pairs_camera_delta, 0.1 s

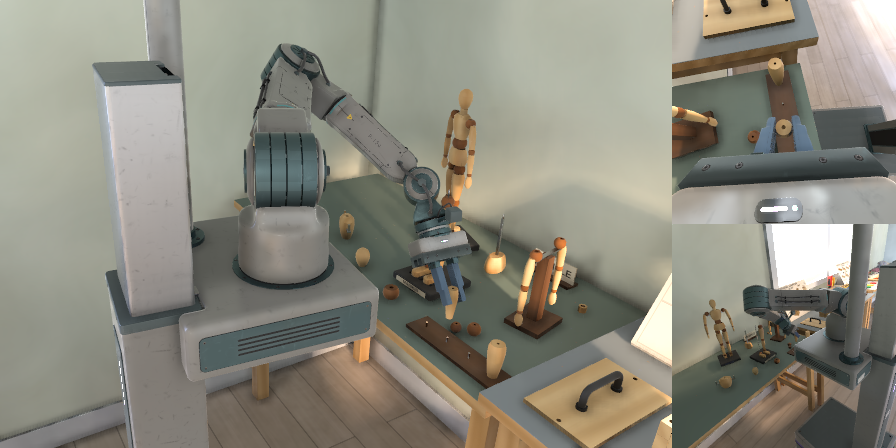R 224 140 1158, 25 95 -17, -89 15 -43, 22. Base. Camera 703, 4 -91 -41

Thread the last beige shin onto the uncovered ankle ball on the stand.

position x=+2 y=-50 z=+5 rotation rx=+0.2 ry=-3.6 rz=-1.7 grip=-8 | base forward=+0 left=+0 turn_left=+0.0
